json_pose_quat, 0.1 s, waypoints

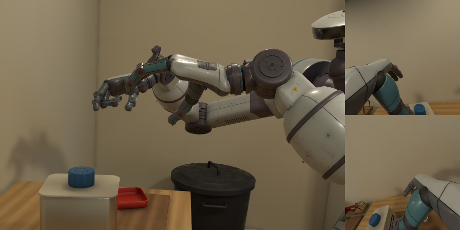R 774 -231 311, 41 76 -50, 86 -51 -8, 50, tips 22 10 153, 22 106 155, 9 55 93. L 780 122 383, 47 -54 -70, -80 7 -60, 100, tips 21 2 153, 30 -118 154, 6 -118 154. Camera 1111 974 528, -40 -90 -19, -92 39 6
{"right": {"position": [0.774, -0.231, 0.311], "rotation": [0.277, -0.762, -0.410, -0.418], "gripper": 0.050, "thumb": [0.022, 0.010, 0.153], "index": [0.022, 0.106, 0.155], "middle": [0.009, 0.055, 0.093]}, "left": {"position": [0.780, 0.122, 0.383], "rotation": [0.025, -0.561, 0.730, -0.389], "gripper": 0.100, "thumb": [0.021, 0.002, 0.153], "index": [0.030, -0.118, 0.154], "middle": [0.006, -0.118, 0.154]}}

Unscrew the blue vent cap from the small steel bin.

{"right": {"position": [0.811, -0.181, 0.281], "rotation": [0.275, -0.761, -0.411, -0.419], "middle": [0.009, 0.055, 0.092]}, "left": {"position": [0.809, 0.098, 0.353], "rotation": [0.074, -0.433, 0.847, -0.300]}}
